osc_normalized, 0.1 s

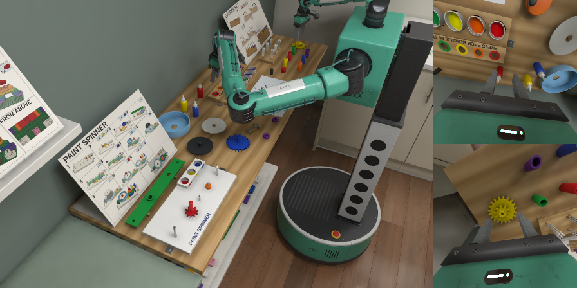R 446 -504 76, 0 0 -100, 20 98 0, 62. L 639 204 143, 24 0 -97, -1 100 0, 35. Base. Camera -9 1470 1050, 33 -65 -68, -89 -45 0

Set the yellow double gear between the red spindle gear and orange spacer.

[0.000, 0.000, 0.000, 0.000, 0.000, 0.000, -0.12, 0.065, -0.144, 0.000, 0.012, -0.013, 0.000, 0.36, 0.000, 0.000, 0.000]
